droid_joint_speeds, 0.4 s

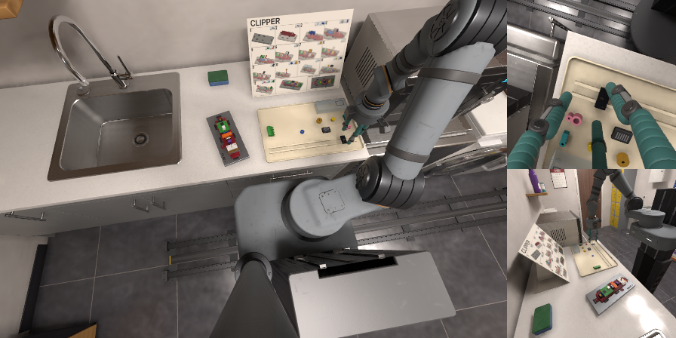R joints 81 -60 33 127 -27 21 -67, 361 -300 56, 0 -12 -99, -87 49 -6, 59. Torso joints 869. Base. Camera -4 161 766, 36 -5 -93, -15 -99 0

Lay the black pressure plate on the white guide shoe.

[0.02, -0.03, 0.08, -0.01, -0.06, -0.07, 0.10, 0.54, 0.000, 0.000, 0.000, 0.000]
